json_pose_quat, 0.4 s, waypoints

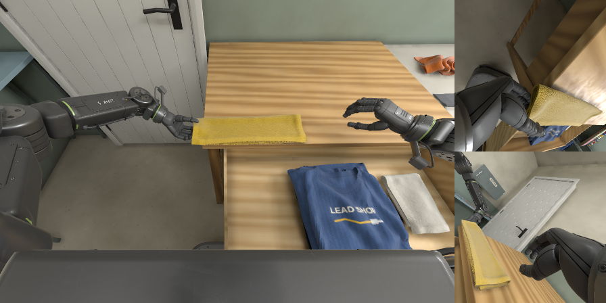R 454 -336 281, 48 53 -71, 47 52 71, 19, tips 13 23 104, 18 55 105, 3 56 105, -11 56 102, -23 57 92. L 533 106 156, -19 -98 0, 0 0 100, 32, tips 8 -3 106, 18 -48 105, 3 -46 105, -11 -48 102, -24 -50 91. Base. Head 0 57. Camera 123 -1 637, 54 0 -84, 0 -100 0
{"right": {"position": [0.454, -0.336, 0.281], "rotation": [0.138, 0.331, 0.862, 0.358], "gripper": 0.019, "thumb": [0.013, 0.023, 0.104], "index": [0.018, 0.055, 0.105], "middle": [0.003, 0.056, 0.105], "ring": [-0.011, 0.056, 0.102], "little": [-0.023, 0.057, 0.092]}, "left": {"position": [0.533, 0.106, 0.156], "rotation": [0.704, 0.704, -0.069, -0.069], "gripper": 0.032, "thumb": [0.008, -0.003, 0.106], "index": [0.018, -0.048, 0.105], "middle": [0.003, -0.046, 0.105], "ring": [-0.011, -0.048, 0.102], "little": [-0.024, -0.050, 0.091]}, "base": [0.000, 0.000, 0.000], "head": [0.000, 1.001]}

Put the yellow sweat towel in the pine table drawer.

{"right": {"position": [0.455, -0.336, 0.280], "rotation": [0.141, 0.333, 0.859, 0.362], "thumb": [0.012, 0.023, 0.105], "middle": [0.003, 0.055, 0.105], "little": [-0.024, 0.057, 0.092]}, "left": {"rotation": [0.704, 0.704, -0.066, -0.066], "gripper": 0.013, "thumb": [0.011, -0.021, 0.107], "index": [0.018, -0.045, 0.105], "ring": [-0.011, -0.046, 0.102], "little": [-0.023, -0.049, 0.091]}}
